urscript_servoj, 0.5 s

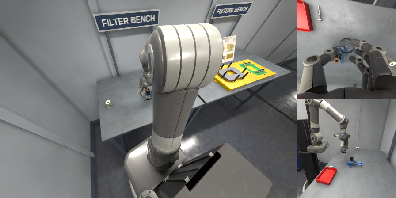R joints 18 2 -7 121 -18 67 -126, 427 -171 1020, 1 0 -100, 14 99 0, 52, tips 0 -37 175, 30 22 178, 0 38 178, -30 21 178. Torso joints 705. Camera 3 114 1569, 53 -35 -77, -56 -83 0
servoj([0.3203, 0.0330, -0.1197, 2.1114, -0.3102, 1.1639, -2.1956])
rq_move(169)
set_thumb([0.000, -0.037, 0.175])
set_index([0.030, 0.022, 0.178])
set_middle([0.000, 0.038, 0.178])
set_ring([-0.030, 0.021, 0.178])
set_torso([0.705])

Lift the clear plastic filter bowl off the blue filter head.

servoj([0.3126, 0.1303, -0.1223, 2.2734, -0.1978, 0.8610, -1.9004])
rq_move(194)
set_thumb([0.000, -0.008, 0.165])
set_index([0.030, 0.007, 0.173])
set_middle([0.000, 0.020, 0.174])
set_ring([-0.030, 0.006, 0.172])
